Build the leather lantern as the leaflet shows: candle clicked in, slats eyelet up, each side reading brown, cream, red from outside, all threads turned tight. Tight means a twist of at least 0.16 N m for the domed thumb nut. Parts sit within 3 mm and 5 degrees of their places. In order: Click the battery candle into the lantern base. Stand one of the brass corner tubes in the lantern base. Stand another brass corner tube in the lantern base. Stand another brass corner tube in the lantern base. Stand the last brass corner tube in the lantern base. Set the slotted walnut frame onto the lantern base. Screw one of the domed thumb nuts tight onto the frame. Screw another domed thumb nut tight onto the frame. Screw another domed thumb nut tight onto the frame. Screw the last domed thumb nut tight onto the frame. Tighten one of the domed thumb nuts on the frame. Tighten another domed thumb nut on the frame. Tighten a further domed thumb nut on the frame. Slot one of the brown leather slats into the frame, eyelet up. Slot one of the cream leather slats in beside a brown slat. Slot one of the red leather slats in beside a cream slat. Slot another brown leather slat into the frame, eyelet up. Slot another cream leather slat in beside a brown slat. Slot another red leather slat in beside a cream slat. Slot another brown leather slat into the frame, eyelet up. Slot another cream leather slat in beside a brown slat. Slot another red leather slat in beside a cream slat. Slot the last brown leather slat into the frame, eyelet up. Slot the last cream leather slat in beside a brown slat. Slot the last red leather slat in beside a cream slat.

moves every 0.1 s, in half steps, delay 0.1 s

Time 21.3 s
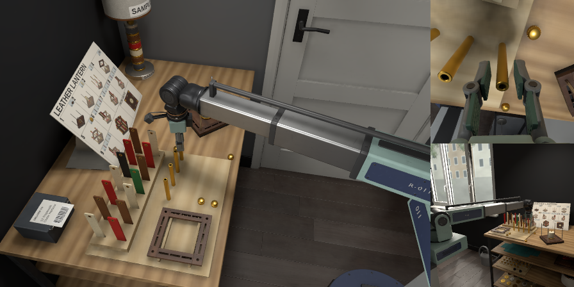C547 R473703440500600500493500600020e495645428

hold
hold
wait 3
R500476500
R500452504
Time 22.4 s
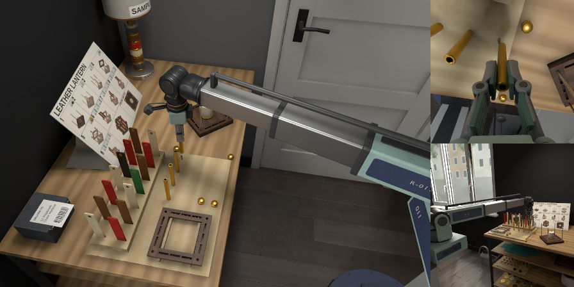C547 R474693443500600500493500600013e496636430

R539432620
R542442628
R543450629
R544454631
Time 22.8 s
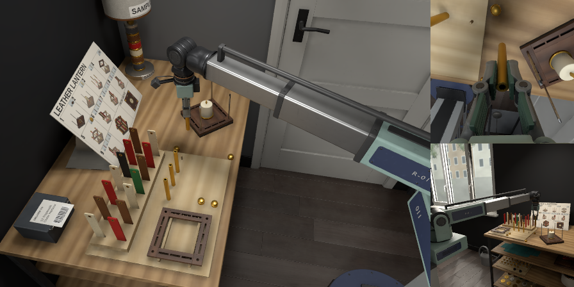C547 R480680460500600500493500600013e500625446

R544454631
R544454631
R544454631
R545454633
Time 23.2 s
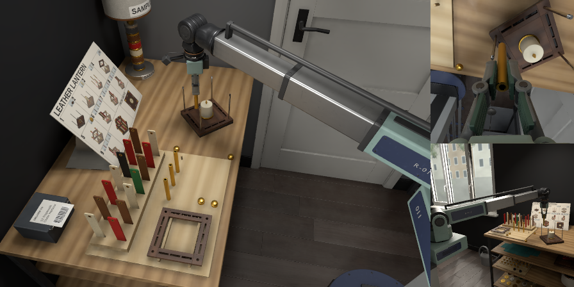C547 R487673481500600500493500600013e506618465

R545454633
R544454631
R544462631
R540472624
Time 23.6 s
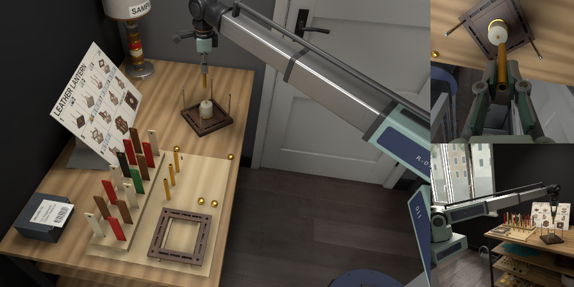C547 R494665502500600500493500600013e512612485

R529498593
R518522557
R508528523
hold
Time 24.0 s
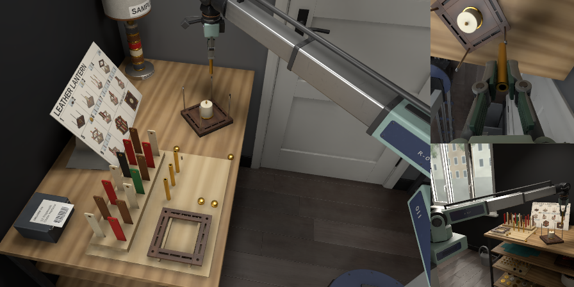C547 R500663519500600500493500600013e516610500

hold
hold
R500500500
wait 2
R500502500
R500504500
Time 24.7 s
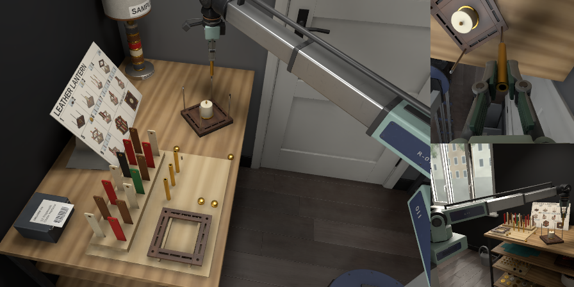C547 R500666520500600500493500600013e516612501

R500512500
R502518499
R504518500500500504500
R509516499498500508500
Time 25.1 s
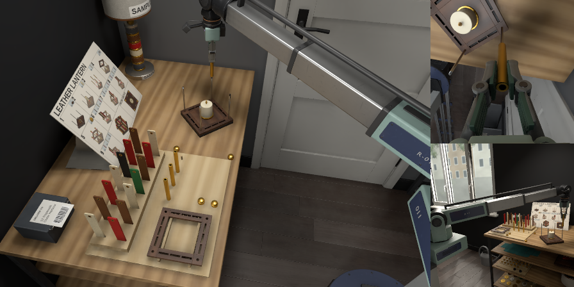C547 R500668520500600500493500600013e517614501

R510516501
R506518501
R503516501
hold
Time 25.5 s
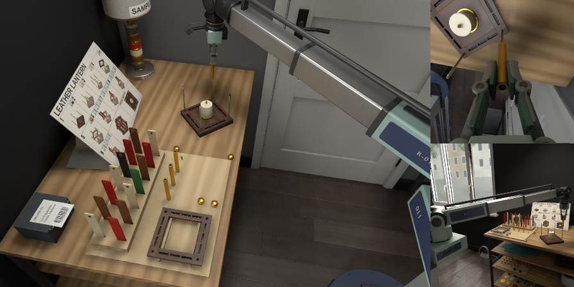C547 R501671520496600500493500600013e520617501

hold
R502500499500500500500
hold
hold
R496512500501500494500
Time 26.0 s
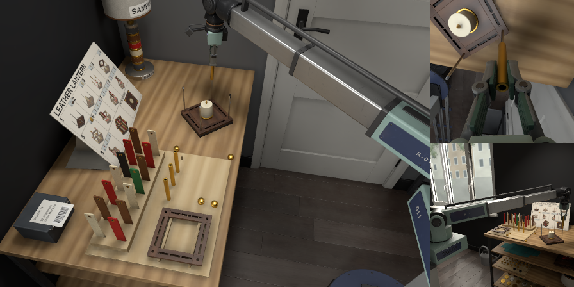C547 R501671520496600500493500600013e520617501

R493524500501500490500
R491542501
R493558500
R497582499
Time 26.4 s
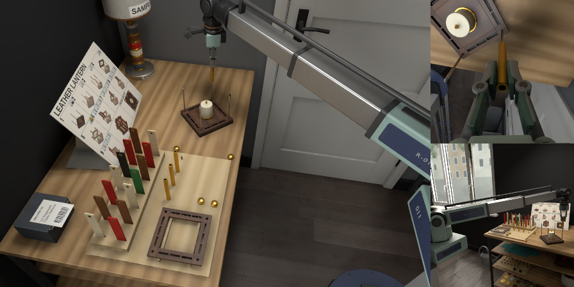C547 R500674520499600500493500600013e517620501

R499600498
R500606500
R500596500
R500576500
